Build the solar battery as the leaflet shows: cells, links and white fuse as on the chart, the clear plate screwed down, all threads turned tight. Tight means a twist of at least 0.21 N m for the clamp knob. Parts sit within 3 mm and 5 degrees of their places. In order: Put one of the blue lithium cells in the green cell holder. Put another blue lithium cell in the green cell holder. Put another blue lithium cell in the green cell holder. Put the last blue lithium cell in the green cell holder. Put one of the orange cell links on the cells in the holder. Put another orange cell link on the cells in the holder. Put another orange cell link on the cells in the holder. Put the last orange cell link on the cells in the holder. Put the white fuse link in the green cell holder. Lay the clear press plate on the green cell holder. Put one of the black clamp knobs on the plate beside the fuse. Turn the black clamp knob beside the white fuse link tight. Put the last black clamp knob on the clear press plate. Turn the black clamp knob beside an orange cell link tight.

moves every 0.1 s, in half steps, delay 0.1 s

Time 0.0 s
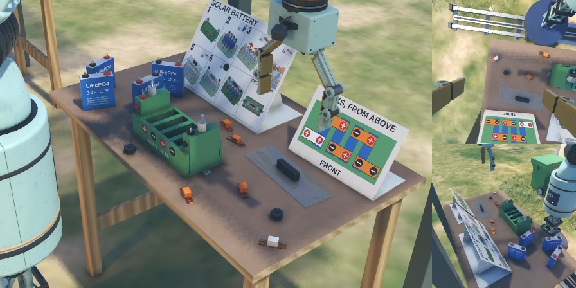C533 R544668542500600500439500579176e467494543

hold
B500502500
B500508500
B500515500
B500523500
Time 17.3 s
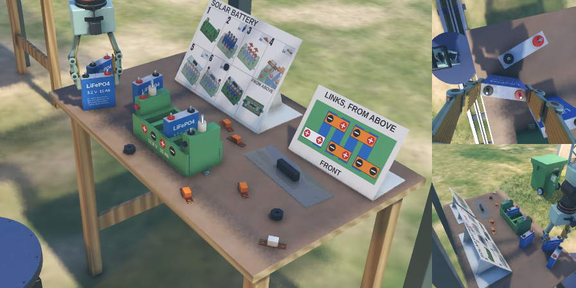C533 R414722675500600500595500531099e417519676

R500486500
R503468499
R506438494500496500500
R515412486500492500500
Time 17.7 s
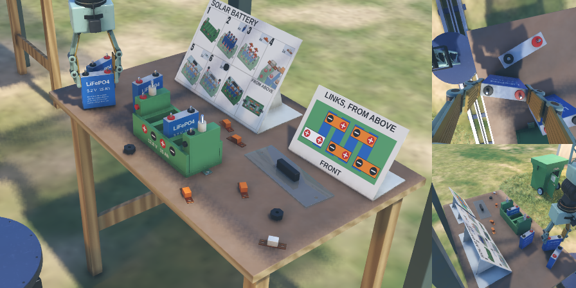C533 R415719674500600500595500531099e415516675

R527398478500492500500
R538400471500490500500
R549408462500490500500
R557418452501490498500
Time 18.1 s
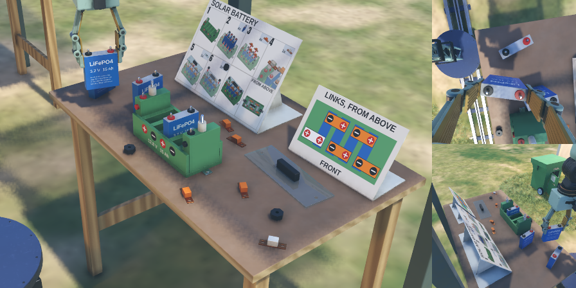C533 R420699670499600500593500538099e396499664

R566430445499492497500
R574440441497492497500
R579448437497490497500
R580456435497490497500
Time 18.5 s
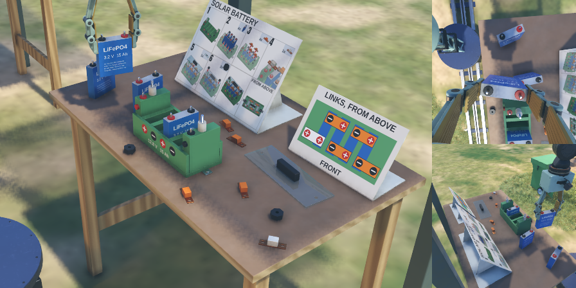C533 R433683659499600501590500544099e386491652

R583468433497490497500
R586478430497490497500
R586490428497490497500
R588502429497490497500
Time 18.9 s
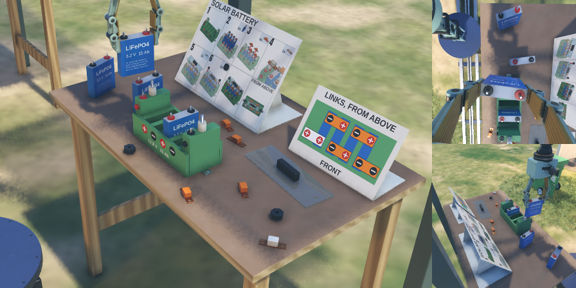C533 R450675644498600501586501551099e387492643

R585520432497492497500
R579538437496492494500
R561562452496490494500
R541578468498490495500
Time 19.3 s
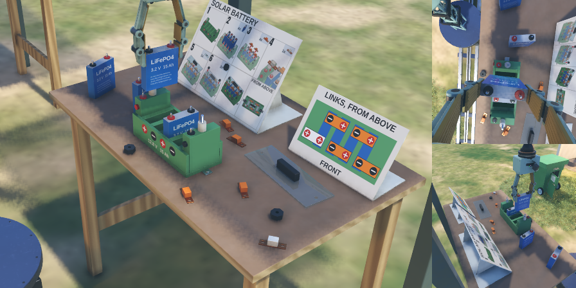C533 R468679629498600501582501557099e400500634

R521584482
R507576492
R501556498
R499536502
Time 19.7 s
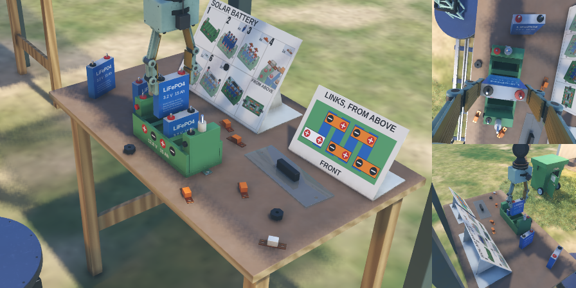C533 R474697623499600501579500561099e413511630

R497514501
hold
hold
hold
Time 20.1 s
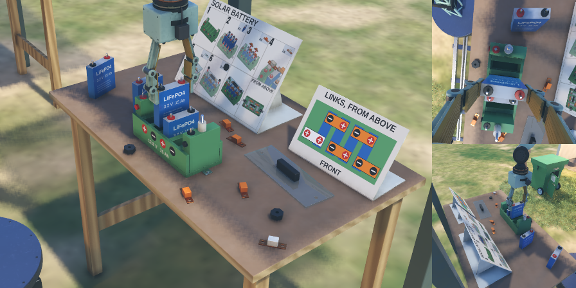C533 R474702624500600500579500561099e416514630

R500504500
R500510500500498500500
R502512501
R500514500
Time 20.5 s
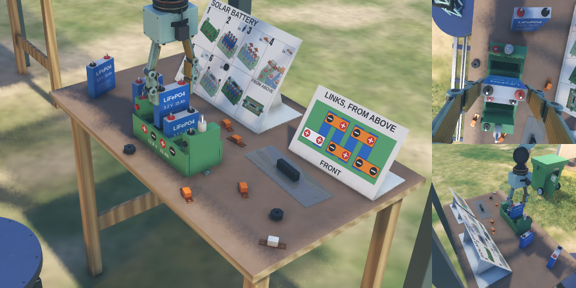C533 R474703624500600500579500561099e417515630

R498520499
R500530500
R502538501
R502540501
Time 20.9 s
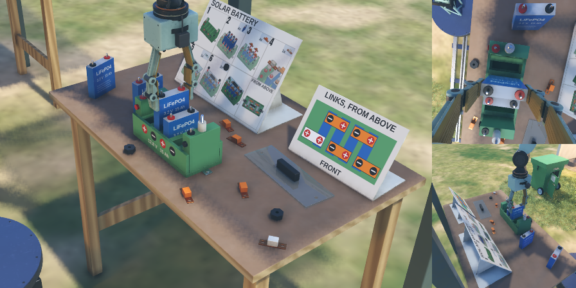C533 R474708623500600500579500562099e420519630

R499540502
R500536500
R502526501
R500516500
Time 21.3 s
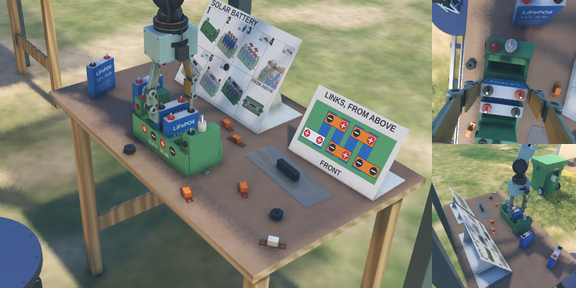C533 R474717623500600500579500561099e426525629

hold
hold
R500506500500500500521
hold
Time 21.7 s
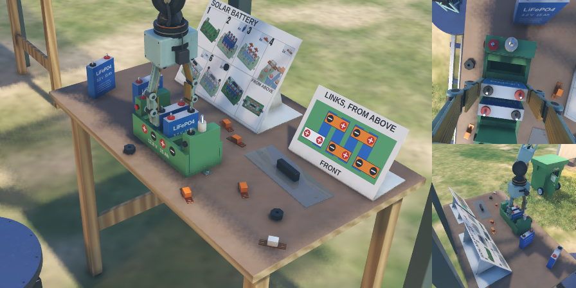C533 R474719623500600500579501561099e427526629

hold
hold
hold
hold
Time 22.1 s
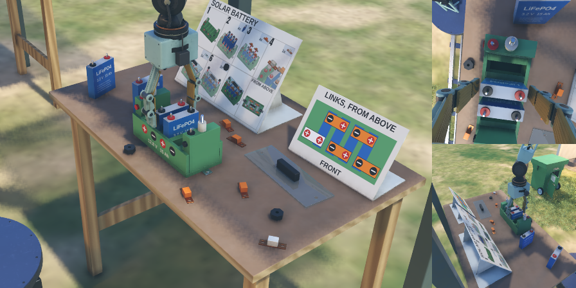C533 R474720623500600500579500561120e428527629

R500498500
R500488500
R500472500
R499446502
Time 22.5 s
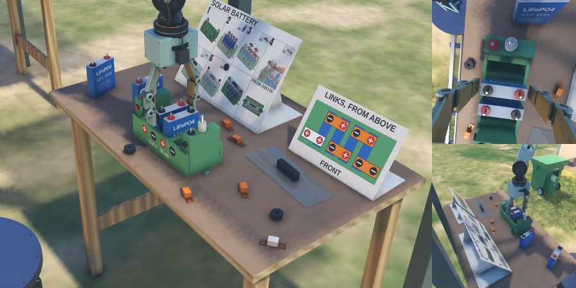C533 R474718623500600500579500561120e427526629

R499426502500500500506
R495422509500498500500
R492432518502496501500
R484454539501494503500
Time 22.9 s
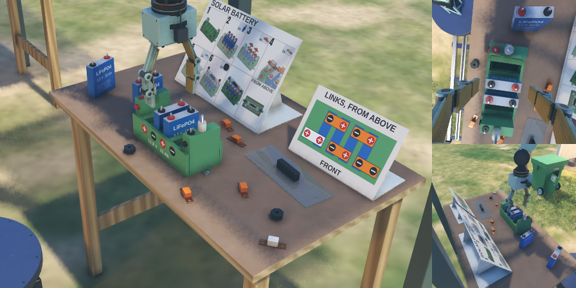C533 R473703625501600500578499562125e418516631

R474476557499494502500
R465498577499492502500
R461508588501492503500
R458514591501494503500
